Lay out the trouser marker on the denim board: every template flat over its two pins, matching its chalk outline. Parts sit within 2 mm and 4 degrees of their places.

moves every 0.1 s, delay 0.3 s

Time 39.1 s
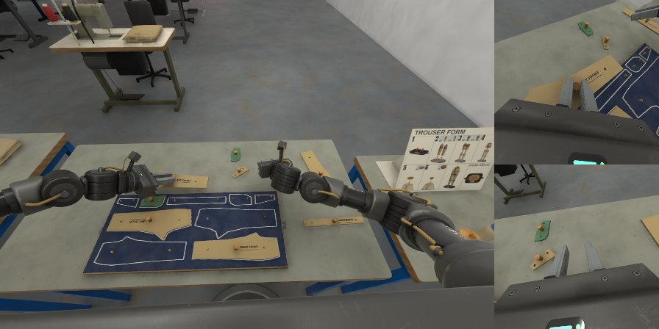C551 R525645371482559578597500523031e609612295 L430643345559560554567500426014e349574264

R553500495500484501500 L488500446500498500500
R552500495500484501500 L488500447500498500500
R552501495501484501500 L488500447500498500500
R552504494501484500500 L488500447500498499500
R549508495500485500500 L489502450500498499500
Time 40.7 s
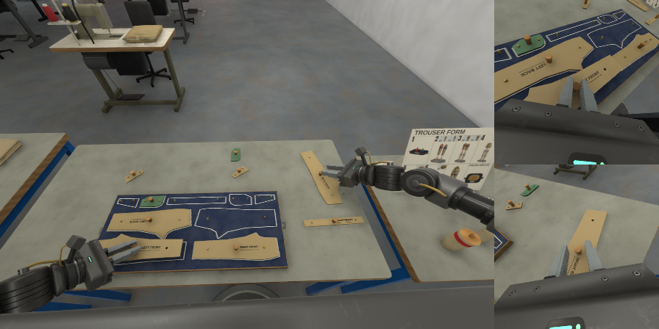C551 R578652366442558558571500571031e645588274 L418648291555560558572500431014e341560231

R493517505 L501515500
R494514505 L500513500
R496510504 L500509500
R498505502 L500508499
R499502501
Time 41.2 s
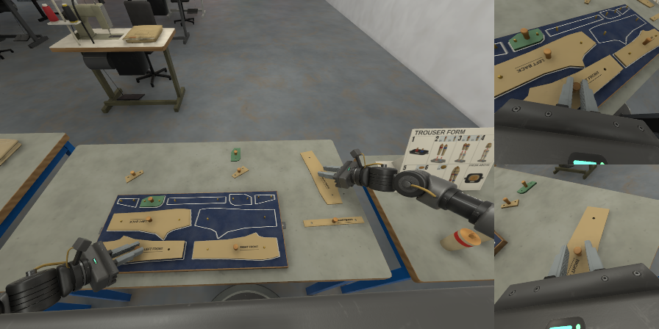C551 R576658368442558558571500571031e642592276 L418653290554561558573501432014e342565233

L500502500
hold
R500500500500500500469
hold
hold
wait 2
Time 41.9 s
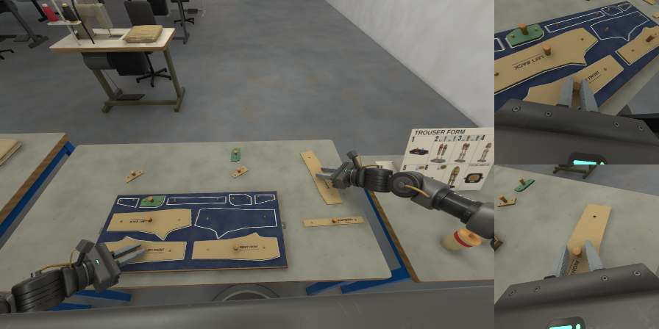C551 R575659369442558558571500571031e641593277 L418655291554560559573501432014e342566234

hold
hold
hold
L500501500500500500517
hold
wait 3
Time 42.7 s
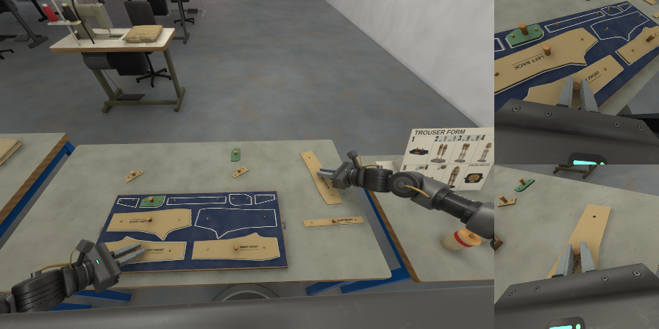C551 R575659369442558558571500571015e641593277 L418655291554560559573501432015e342567234

hold
R500494500 L501493501
R500483500500501500500 L502482502
R498473501500504500500 L507475507500499500500
R495469502500508500500 L514474514500497499500
R492472503500512500500 L523481525500495499500
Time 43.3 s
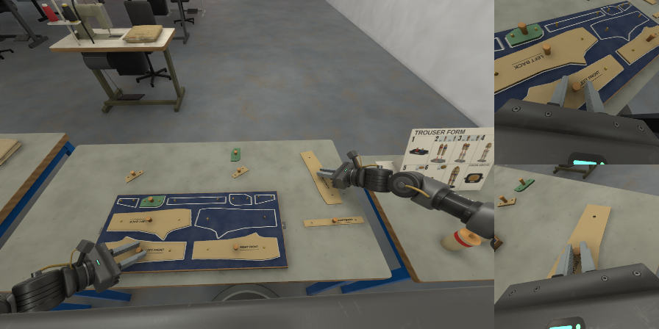C551 R575658368442558558571500571015e642592276 L419654291554560559573501432031e342565233

R489475505501517501500 L532490535500493499500e507528530
R487482506501520501500 L538498541500492500500
R487491506500521500500 L540500543500492500500
R487497506500521500500 L540500543500491500500
R488500504500522500500 L540499542501491499500
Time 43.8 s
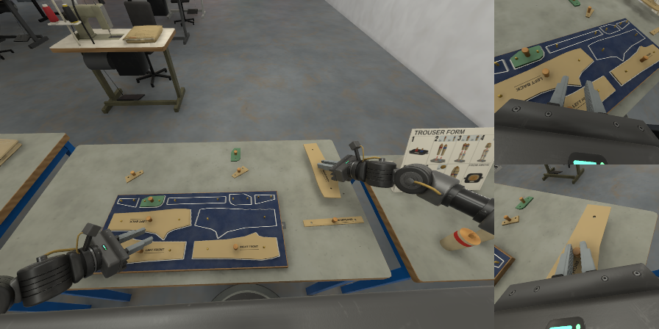C551 R572645370454557568583500556015e643590276 L428645302550560562578500437031e344572243

R488500504500522500500 L539499542501491500500
R488500504500522500500 L539500542501491500500
R488500505500521500500 L540500542500491500500e538529550
R488501504500522500500 L540500543500491499500e541523550
R488500503500522500500 L539499542500492500500e542517548
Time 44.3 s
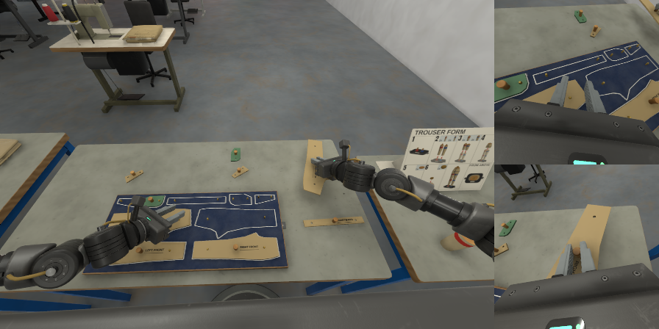C551 R566643372481557580597500523015e634601280 L447645322541559569586501449031e357592265

R487500502500522500500 L539500542501492500500e545514546
R487500502500521500500 L539499542501492500500e546511543
R489500502500521499500 L538499541500491500500
R489502502500522499500 L539501542500491500500
R489503502500522499500 L539504541500491500500
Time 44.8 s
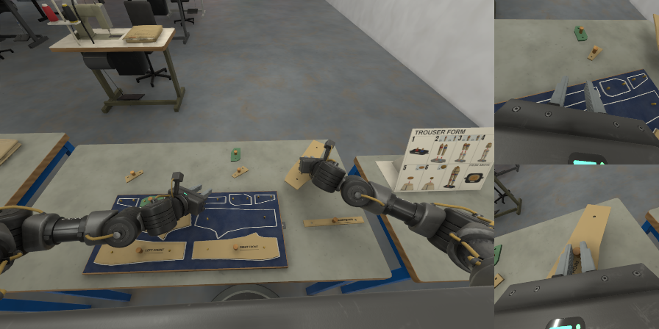C551 R560643374510558581599501487015e619606293 L467645343531558575592500462031e377600288

R488507501500520500500 L537508538501492499500
R490511500500517500500 L531512532501493500500
R493513500500513500500 L523514524500495500500
R494513500500509500500 L516513517500497500500
R496509500500506500500 L509510510
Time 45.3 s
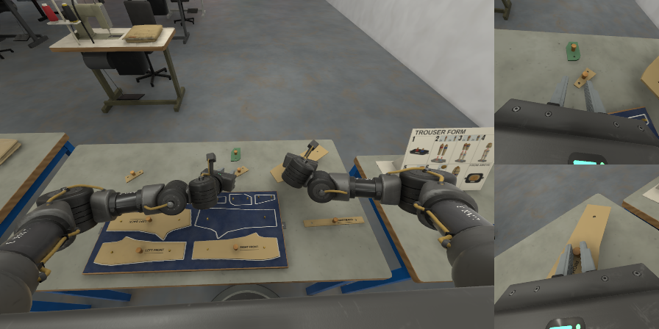C551 R554646375537557573589500454015e602599311 L485647363520558579597500475031e401606301

L504505504
hold
hold
hold
R500510500 L500506504
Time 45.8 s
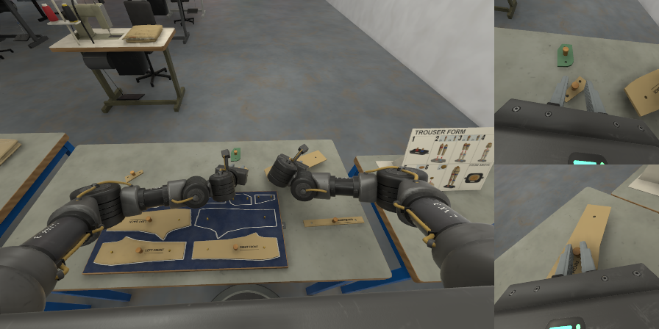C551 R552650375546557568583500444015e596601312 L491652369517558580598500479031e409607302

R500519500 L501513507
R500521499 L502516508
R500515500500499501500 L502514507
R500510500 L501509505
R499508499 L500506502
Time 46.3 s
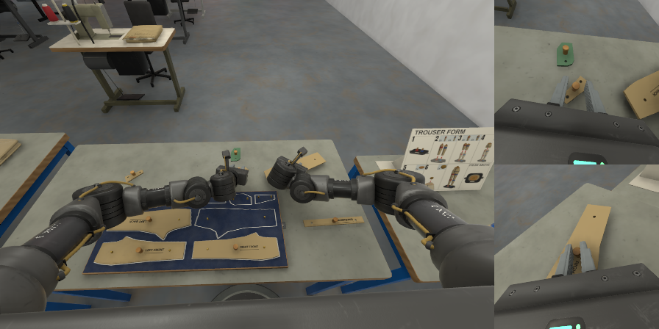C551 R552656375546557568583500444015e595604311 L491656371517558580598500479031e410608303

L500502501500499500500
L500501500
hold
L500500500500500500469
hold
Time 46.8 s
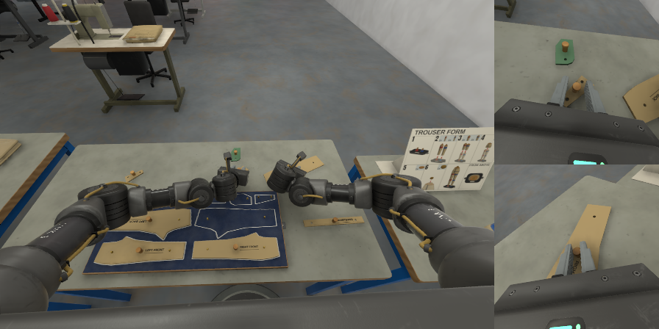C551 R552659375545558568583501444015e594606310 L492659373516558580598500480031e412608303

L500500500
hold
hold
hold
hold
hold
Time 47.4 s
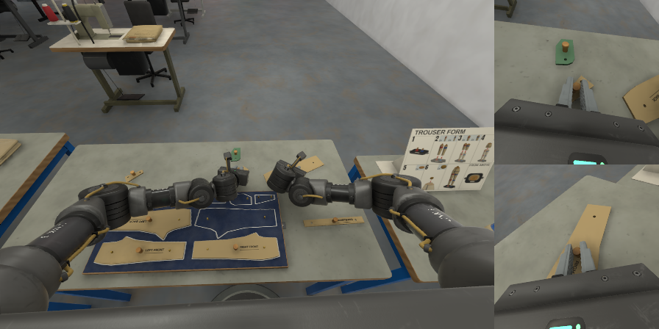C551 R552659375545558568583501444015e594606310 L492659373516558580598500480014e412608303

R500500500500500500516
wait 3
R501494500 L499494499
R501483501 L498483499500501500500
R502473502500497500500 L491473497500502500500
R504470501499492500500 L480470493500505500500
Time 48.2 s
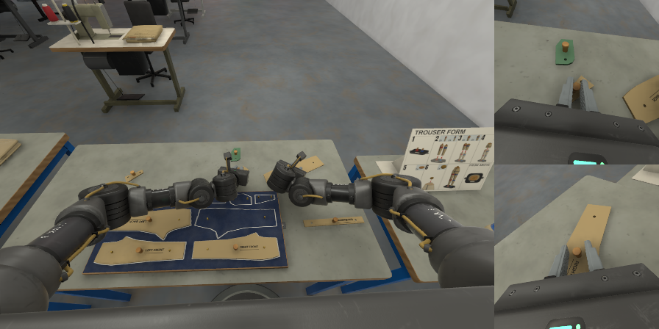C551 R552659375545558568583501444031e594606310 L492659373516558580598500480014e412608303

R508473501500487500500 L467472488500507500500
R510480500500483500500 L456476484500510500500
R512487497500480500500 L448483482500512500500
R513494494499479500500 L444491481500513500500
R513499489500478500500 L444498480500513500500
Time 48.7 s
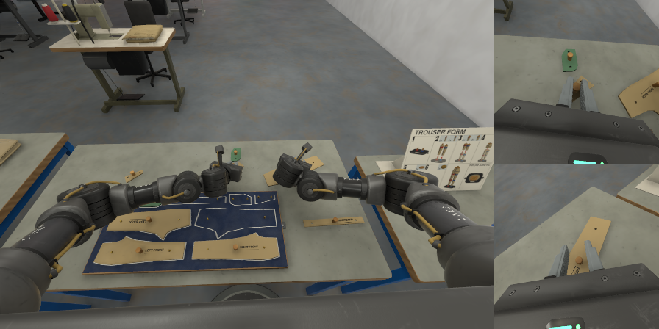C551 R554647375537558573589500455031e606601308 L483646369522558579596500473014e395604299

R513500485500478500500e534524443 L445500479500513500500
R514500481501478500500e534518441 L445501479500513500500
R514499477501478500500 L445500479500513500500
R514499473501478500500 L445500480500512500500
R514500469500479500500 L445500481500512500500
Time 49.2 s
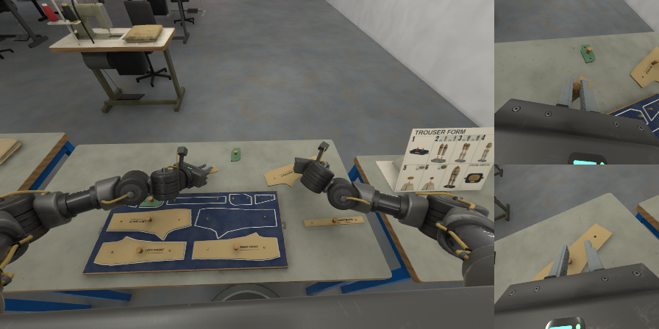C551 R560645371509559580599500489031e623609285 L457643360538558572588500453014e367593282

R514501463499479500500 L444500480500512500500
R514500459499479500500 L445500479500513500500
R514500454499478500500 L444500479500513500500
R514500451499478500500 L445500479500513499500
R515502447499478501500 L445500480500513499500
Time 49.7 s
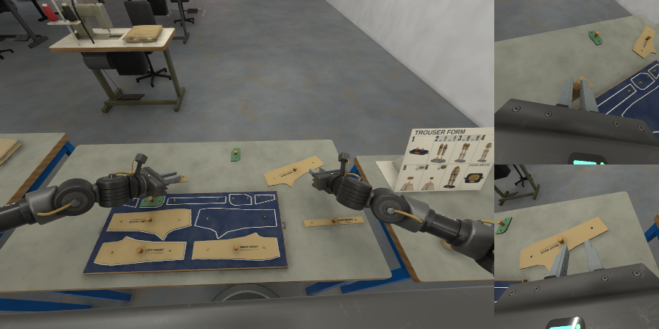C551 R567645356481559579597500524031e643596268 L430643350552558563577501436014e350579263

R516505443500479500500 L445500479500513500500
R515509444500480500500 L450502481499512500500
R512513449500483500500 L457506483499510500500
R510514459500486500500 L466510487500508500500
R507515471500491500500 L477512491500505500500
